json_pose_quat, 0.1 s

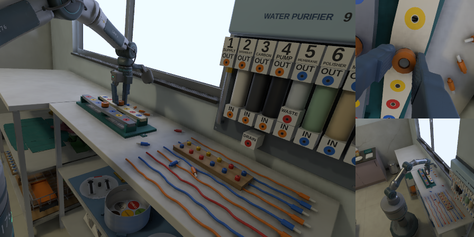R 560 470 908, 0 1 -100, 96 27 1, 30. Base. Camera 292 -493 1197, 50 80 -33, 87 -48 15
{"arm": {"position": [0.560, 0.470, 0.908], "rotation": [0.001, -0.606, -0.796, -0.004], "gripper": 0.030}, "base": [0.000, 0.000, 0.000]}

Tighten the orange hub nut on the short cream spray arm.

{"arm": {"position": [0.560, 0.469, 0.908], "rotation": [0.000, -0.612, -0.791, 0.003], "gripper": 0.025}}
